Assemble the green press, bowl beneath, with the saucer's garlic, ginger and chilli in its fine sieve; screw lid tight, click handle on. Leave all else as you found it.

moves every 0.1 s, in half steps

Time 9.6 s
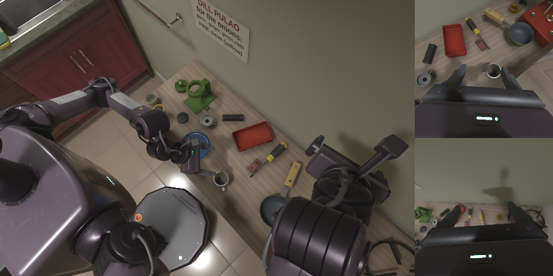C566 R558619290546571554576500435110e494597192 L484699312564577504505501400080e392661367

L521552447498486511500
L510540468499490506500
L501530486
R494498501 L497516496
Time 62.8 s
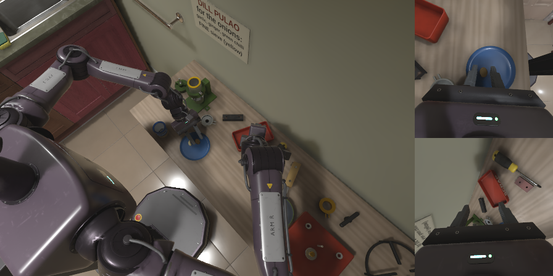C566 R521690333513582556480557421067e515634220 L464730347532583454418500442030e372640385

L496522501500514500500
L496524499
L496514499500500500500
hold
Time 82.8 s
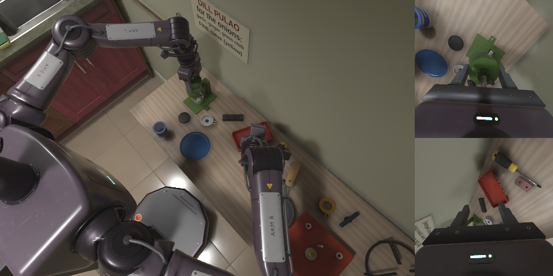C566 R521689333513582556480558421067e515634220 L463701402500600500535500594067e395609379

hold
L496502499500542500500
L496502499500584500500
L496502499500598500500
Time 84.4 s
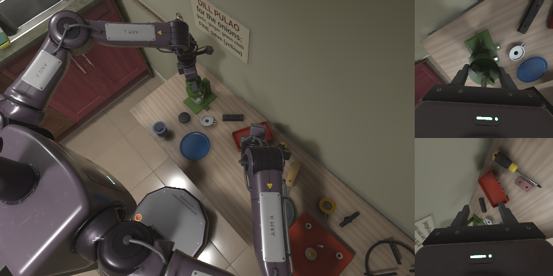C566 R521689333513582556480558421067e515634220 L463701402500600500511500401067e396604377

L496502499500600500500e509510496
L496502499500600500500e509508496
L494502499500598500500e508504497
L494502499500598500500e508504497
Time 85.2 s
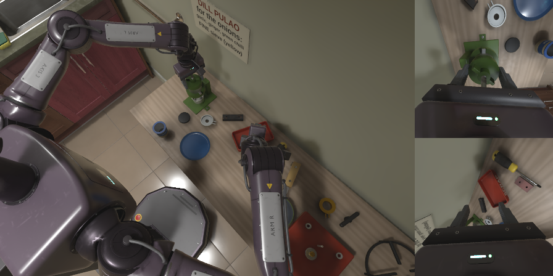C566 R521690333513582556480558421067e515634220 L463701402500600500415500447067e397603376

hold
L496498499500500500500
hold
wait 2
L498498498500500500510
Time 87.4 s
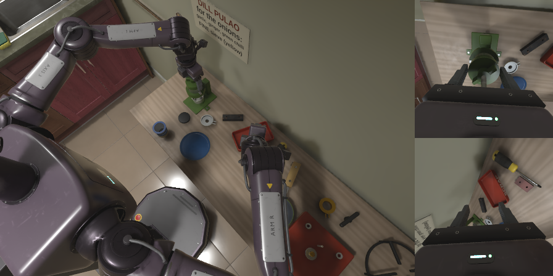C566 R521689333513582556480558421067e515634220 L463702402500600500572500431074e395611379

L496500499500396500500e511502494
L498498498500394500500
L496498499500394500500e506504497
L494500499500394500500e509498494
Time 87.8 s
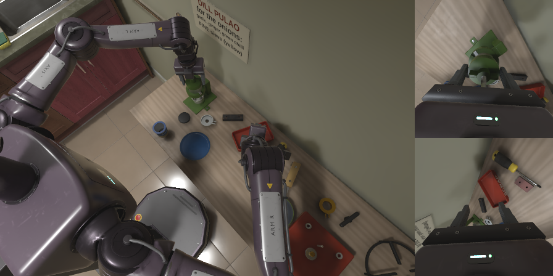C566 R521690333513582556480557421067e515634220 L463702402500600500600500505074e395611379

L496498499500394500500e506504497
L498498498500396500500e506504497
L496498499500396500500
L496498499500396500500e506502497
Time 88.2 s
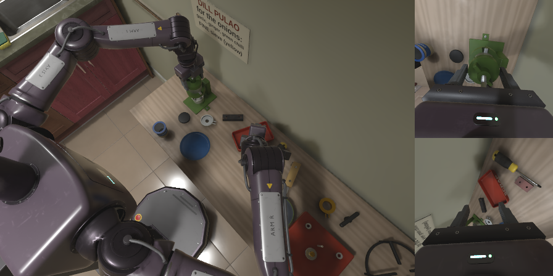C566 R521689333513582556480558421067e515634220 L463702402500600500566500575074e395612379

L496500499500394500500e509496494
L498498498500394500500
L495498497500394500500e508508497
L494500499500398500500e509496494
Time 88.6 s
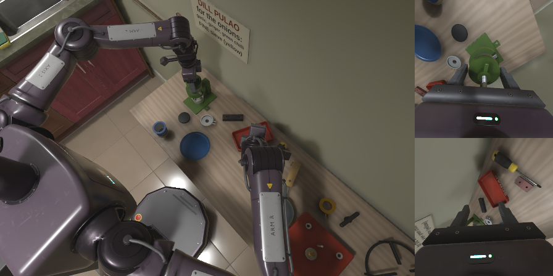C566 R521690333513582556480557421067e515634220 L463702402500600500491500600074e395612379

L496498499500432500500
L496498499500474500500
hold
L496500499500500500482
hold
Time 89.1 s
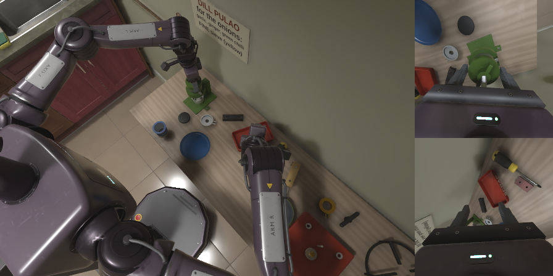C566 R521690333513582556480557421067e515634220 L463702402500600500470500596074e395611379

hold
hold
hold
hold
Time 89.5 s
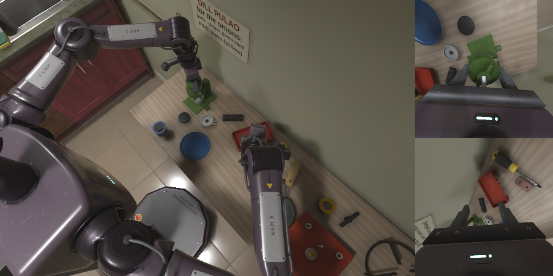C566 R521690333513582556480557421067e515634220 L463702402500600500471500596067e395611379

L496498499500504500500
L496498499500538500500
L496498499500580498500e512478490
L498498498500602498500
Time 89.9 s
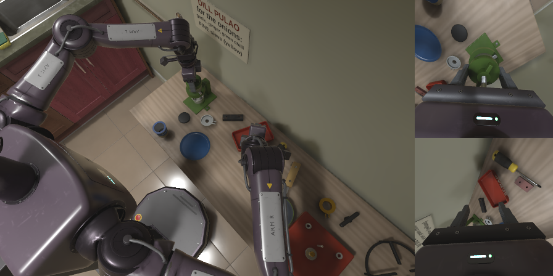C566 R521690333513582556480557421067e515634220 L463702402500600500511500599067e395609378

L498498498500608500500
L498498498500608500500
L496498499500608500500e507498495
L496498499500608498500e502506500
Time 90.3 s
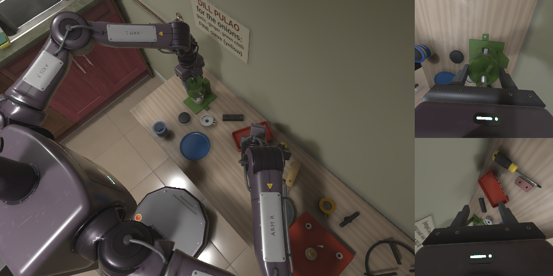C566 R521690333513582556480557421067e515634220 L463702402499600500581500559067e397605377

L496498499500608498500e504508499
L496498499500608500500e506504497
L496498499500608500500e508506497
L496498499500608500500e508506497
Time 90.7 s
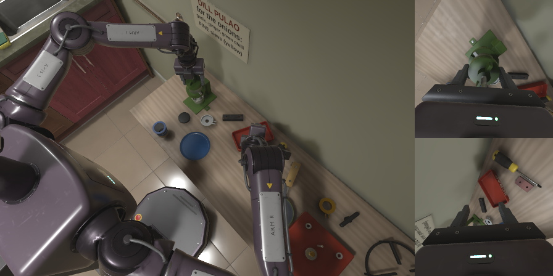C566 R521690333513582556480557421067e515634220 L463702402500600500598500480067e396605377

L496498499500608500500e508504497
L496498499500608500500e508504497
L496498499500608500500e506506497
L496498499500608500500e506506497
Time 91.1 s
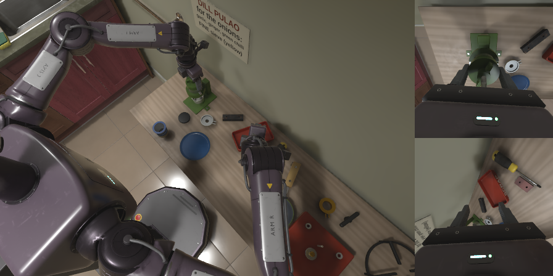C566 R521690333513582556480557421067e515634220 L463702402500600500552500414067e396605377

L496498499500608500500e508504497
L496498499500608500500e508504497
L496498499500608500500e508506497
L496498499500608500500e508506497
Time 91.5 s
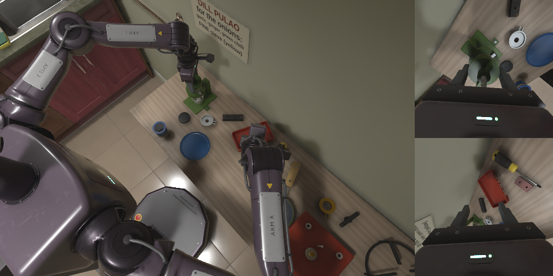C566 R521690333513582556480557421067e515634220 L463702402500600500472500404067e396605377

L496498499500608500500e509506496
L496498499500608500500
L496498499500606500500
L496498499500572500500
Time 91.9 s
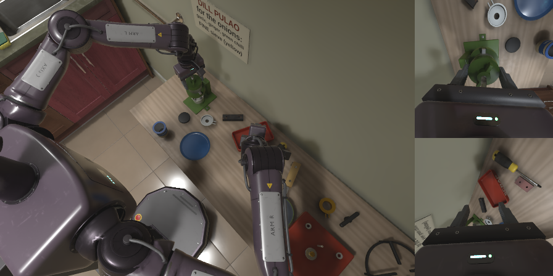C566 R521690333513582556480557421067e515633220 L463702402500600500412500452067e397603376

L496498499500526500500
L496498499500504500500
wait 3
L496498499500500500510
L496498499500500500507
hold
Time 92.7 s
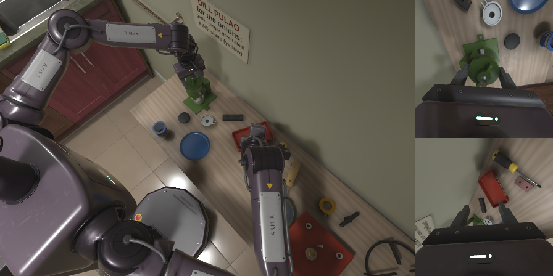C566 R521690333513582556480557421067e515634220 L463702402500600500410500457067e397602376

hold
hold
hold
L498498498500484500500
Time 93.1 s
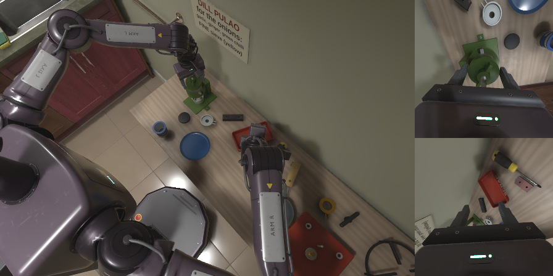C566 R521690333513582556480557421067e515633220 L463702402500600500411500455074e397602376

L498498498500444500500
L496500499500412500500
L496500499500400500500
L496500499500400500500
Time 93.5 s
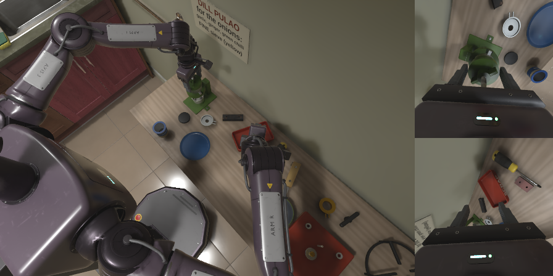C566 R521690333513582556480557421067e515634220 L463702402500600500456500410074e396606377

L494498499500400500500
L496498499500398500500
L496500499500400500500
L496500499500400500500e504514499
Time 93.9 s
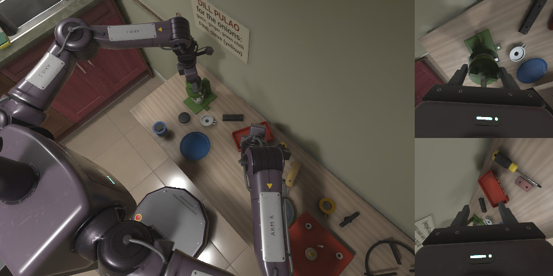C566 R521690333513582556480557421067e515634220 L463702402500600500532500405074e395612379

L496498499500398500500e509500494
L496498499500400500500e509498494
L498498498500400500500
L496498499500398500500e508508497
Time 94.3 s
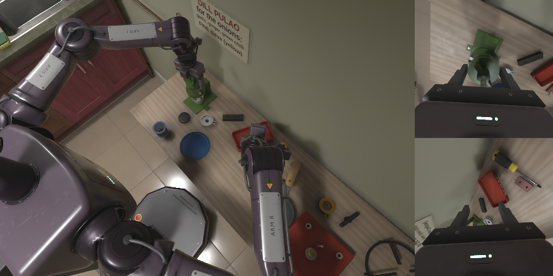C566 R521689333513582556480558421067e515634220 L463702402500600500589500455074e395612379

L496500499500398500500e506502497
L496498499502398500500e511502494
L496498499500400500500e511502494
L496498499500400500500e511502494
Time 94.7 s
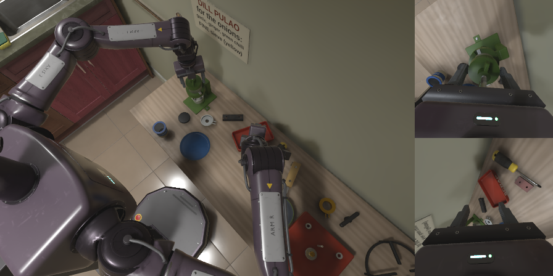C566 R521689333513582556480557421067e515634220 L463702402500600500595500530074e395612379

L496498499500398500500e511502494
L496500499500398500500e506504497
L498498498500400500500e508508497
L496498499500400500500e506502497
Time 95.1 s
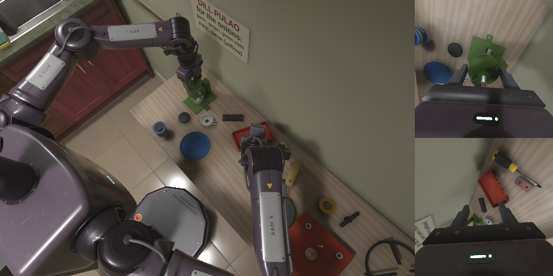C566 R521689333513582556480557421067e515634220 L463702402500600500547500588074e395612379

L496500499500398500500
L496500499500398500500e506504497
L496500499500400500500e509496494
L496496499500400500500
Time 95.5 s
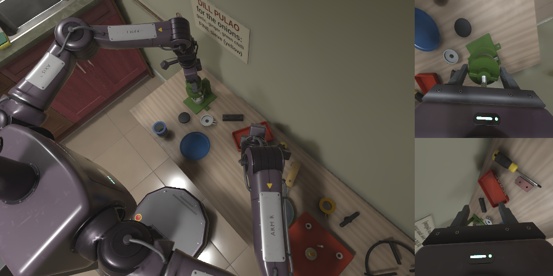C566 R521689333513582556480558421067e515634220 L463702402500600500472500596074e395611379

L495498497500398500500e508508497
L496500499500414500500
L498498498500456500500
L496500499500488500500
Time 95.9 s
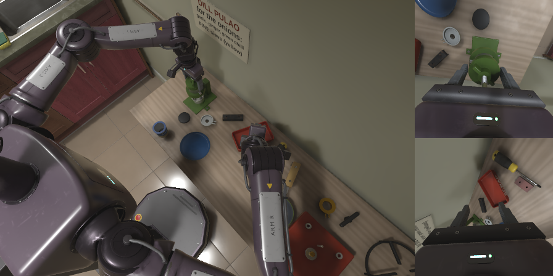C566 R521690333513582556480557421067e515634220 L463702402500600500430500571074e395613379

hold
L496498499500500498482
hold
hold
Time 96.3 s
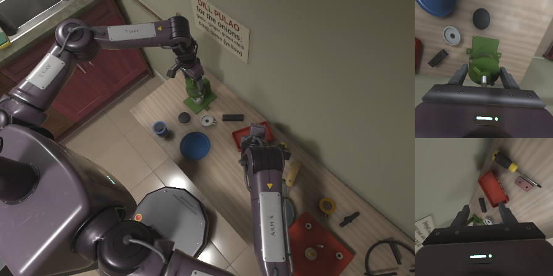C566 R521690333513582556480557421067e515634220 L463702402500600500429500571068e394613379

hold
hold
hold
L496498499500516500500
L496498499500556500500e511486492
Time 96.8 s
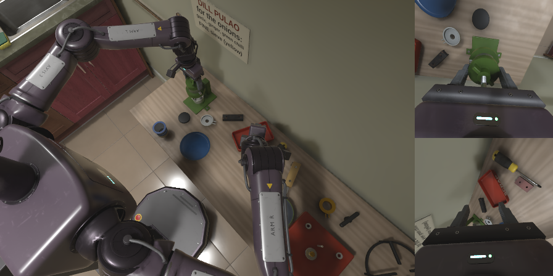C566 R521690333513582556480557421067e515634220 L463702402500600500433500574067e395613379

L496498499500586500500
L496498499500598500500
L496498499500598500500
L496498499500598500500
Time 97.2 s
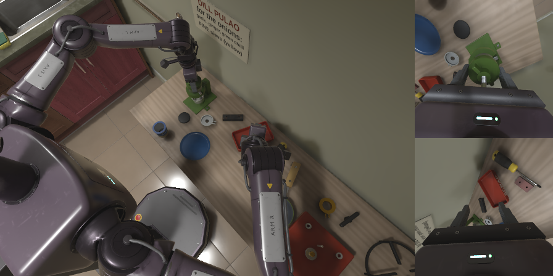C566 R521690333513582556480557421067e515634220 L463702402500600499497501600067e396608378

L496498499502600500500
L496498499502600500500
L496500499500598500500e509500494
L496500499500598500500e509508496
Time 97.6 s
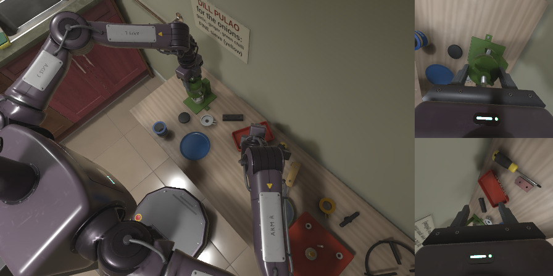C566 R521689333513582556480558421067e515634220 L463703402500600500567500574067e396605377

L496498499500598500500e509508496
L496498499500600500500e508506497
L496498499500600500500e508506497
L496498499500598500500e506506497
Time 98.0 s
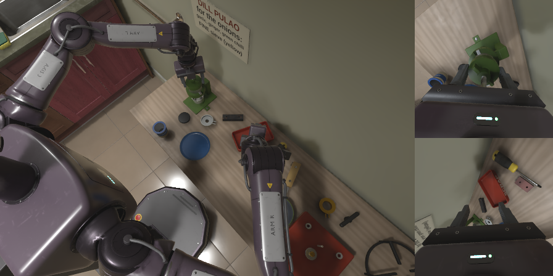C566 R521690334513582556480557421067e515634220 L463703402500600500600500508067e396606377

L496498499500598500500e506506497
L496498499500600500500e508506497
L496498499500600500500e508506497
L496500499500598500500
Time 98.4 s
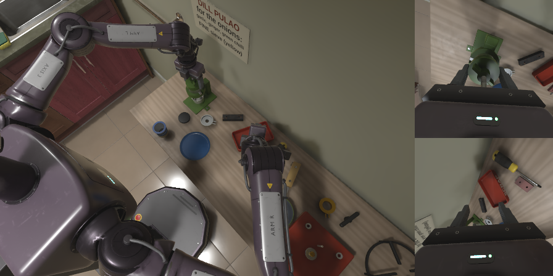C566 R521689333513582556480557421067e515634220 L463703402500600500578500437067e396606377

L496500499500598500500e506504497
L496498499500600500500e506510499
L496500499500600500500e506510499
L496500499500598500500e508506497
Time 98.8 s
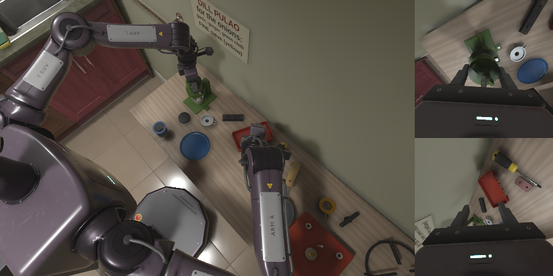C566 R521690333513582556480557421067e515634220 L463703402500600500513500401067e396606377

L496498499500592500500
L496498499500572500500e508504497
L496498499500556500500
L496498499500550500500e508506497
